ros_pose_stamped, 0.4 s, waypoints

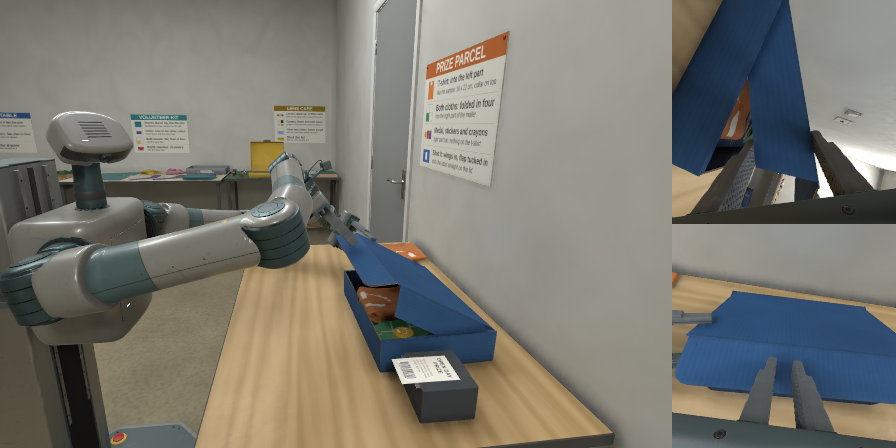R 678 51 1000, 67 1 -74, 1 -100 0, 21. L 750 200 917, 38 -90 -20, 48 0 87, 71. Base. Camera 512 -907 1302, 12 96 -26, 99 -12 1
right_pose: {position: {x: 0.6777, y: 0.0509, z: 1.0005}, orientation: {x: -0.932, y: -0.005, z: -0.361, w: 0.002}}
right_gripper: {position: 0.0207}
left_pose: {position: {x: 0.7497, y: 0.2003, z: 0.9174}, orientation: {x: 0.705, y: 0.323, z: -0.023, w: 0.631}}
left_gripper: {position: 0.0708}
base: {forward: 0.0000, left: 0.0000, turn_left: 0.000}

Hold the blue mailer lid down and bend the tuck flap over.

right_pose: {position: {x: 0.6482, y: 0.0508, z: 1.0009}, orientation: {x: -0.933, y: -0.005, z: -0.360, w: 0.002}}
left_pose: {position: {x: 0.7206, y: 0.1997, z: 0.9166}, orientation: {x: 0.706, y: 0.323, z: -0.023, w: 0.630}}
left_gripper: {position: 0.0695}
base: {forward: 0.0253, left: 0.0000, turn_left: 0.000}
